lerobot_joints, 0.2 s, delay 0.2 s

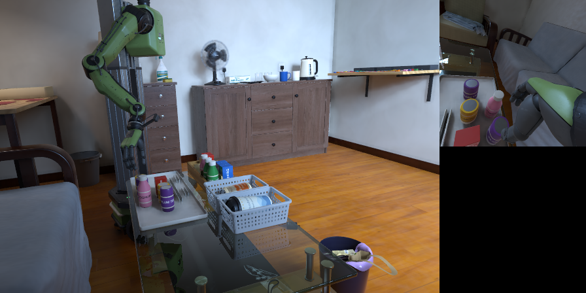R joints -31 44 79 -52 122, 206 -575 572, 16 -3 -99, -13 -99 1, 57, tips 14 11 124, 24 83 125, 6 83 125, -10 40 66. Torso joints 636. Base. Camera 731 -1606 903, -18 95 -24, 98 18 -4
{"j1.pos": -30.5, "j2.pos": 43.8, "j3.pos": 78.6, "j4.pos": -52.5, "j5.pos": 122.4, "grip.pos": 60, "thumb_x.pos": 14.5, "thumb_y.pos": 10.5, "thumb_z.pos": 124.3, "index_x.pos": 23.6, "index_y.pos": 83.0, "index_z.pos": 125.4, "middle_x.pos": 5.9, "middle_y.pos": 82.7, "middle_z.pos": 125.4, "ring_x.pos": -9.8, "ring_y.pos": 40.4, "ring_z.pos": 65.7, "t1.pos": 635.8, "forward.pos": 0.0, "left.pos": 0.0, "turn_left.pos": 0.0}

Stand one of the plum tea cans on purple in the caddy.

{"j1.pos": -29.9, "j2.pos": 43.3, "j3.pos": 77.9, "j4.pos": -52.1, "j5.pos": 121.9, "grip.pos": 60, "thumb_x.pos": 14.5, "thumb_y.pos": 10.0, "thumb_z.pos": 124.3, "index_x.pos": 23.6, "index_y.pos": 82.6, "index_z.pos": 125.4, "middle_x.pos": 5.9, "middle_y.pos": 82.9, "middle_z.pos": 125.4, "ring_x.pos": -9.8, "ring_y.pos": 40.4, "ring_z.pos": 65.8, "t1.pos": 635.7, "forward.pos": 0.0, "left.pos": 0.0, "turn_left.pos": 0.1}
